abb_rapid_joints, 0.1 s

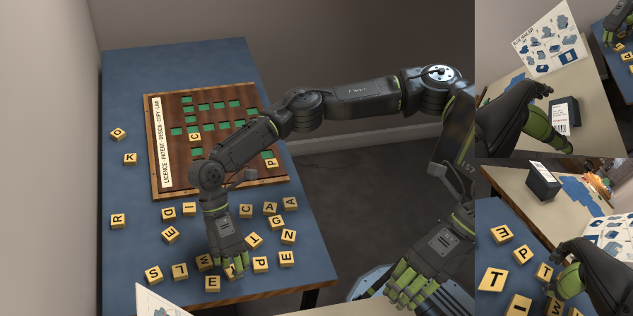R joints 81 31 -84 43 120 -75 -79, 606 -224 51, 0 0 -100, 11 99 0, 43, tips 15 18 124, 24 76 125, 6 76 125, -10 40 66, -22 39 59. L joints 105 36 -84 129 71 -96 92, 402 80 221, 1 0 -100, -100 0 -1, 96, tips 15 12 123, 21 -106 124, 4 -106 125, -13 -107 122, -28 -104 102. Torso joints 363. Base. Camera 934 306 1016, -38 -59 -71, -85 53 0
T_ROB_R: MoveAbsJ [80.7,31.4,-84.4,43.1,120.2,-75.1,-79.1], vmax, fine, tool0;
T_ROB_R: g_MoveTo 42.9;
T_ROB_R: Set_thumb [14.9,17.8,124.2];
T_ROB_R: Set_index [23.8,75.5,125.1];
T_ROB_R: Set_middle [6.1,75.8,125.3];
T_ROB_R: Set_ring [-10.1,39.9,66.4];
T_ROB_R: Set_little [-21.8,38.9,59.3];
T_ROB_L: MoveAbsJ [105.1,35.8,-84.1,129.5,71.3,-95.6,91.9], vmax, fine, tool0;
T_ROB_L: g_MoveTo 96.0;
T_ROB_L: Set_thumb [15.1,12.0,123.1];
T_ROB_L: Set_index [21.1,-105.7,124.2];
T_ROB_L: Set_middle [4.0,-106.2,125.3];
T_ROB_L: Set_ring [-12.5,-106.9,121.6];
T_ROB_L: Set_little [-28.1,-104.4,102.2];
Set_torso [362.8];
Set_base [0.0,0.0,0.0];

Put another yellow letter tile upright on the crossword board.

T_ROB_R: MoveAbsJ [80.3,31.0,-84.3,42.6,120.1,-74.8,-79.3], vmax, fine, tool0;
T_ROB_R: g_MoveTo 43.4;
T_ROB_R: Set_thumb [15.0,17.7,124.2];
T_ROB_R: Set_middle [6.0,76.1,125.3];
T_ROB_R: Set_ring [-10.1,39.8,66.4];
T_ROB_R: Set_little [-21.5,38.9,59.3];
